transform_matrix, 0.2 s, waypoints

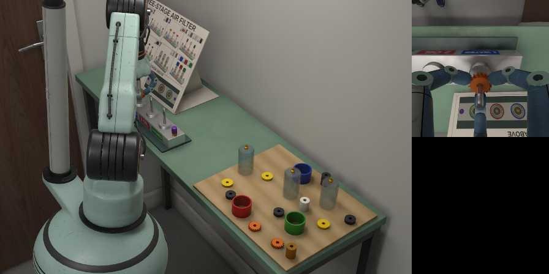R 300 490 921, 0 -1 -100, 50 87 -1, 28, tips 0 -23 132, 19 10 132, -19 11 132. Base. Camera -465 -1045 1991, 45 67 -59, 83 -56 -1
matrix: -0.867 0.499 -0.003 0.300 0.499 0.867 -0.012 0.490 -0.003 -0.012 -1.000 0.921; gripper: 0.028; thumb: 0.000 -0.023 0.132; index: 0.019 0.010 0.132; middle: -0.019 0.011 0.132
base: 0.000 0.000 0.000

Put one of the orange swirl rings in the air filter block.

matrix: -0.867 0.499 -0.002 0.300 0.499 0.867 -0.010 0.490 -0.003 -0.010 -1.000 0.904; gripper: 0.014; thumb: 0.000 -0.019 0.130; index: 0.012 0.007 0.128; middle: -0.012 0.008 0.129
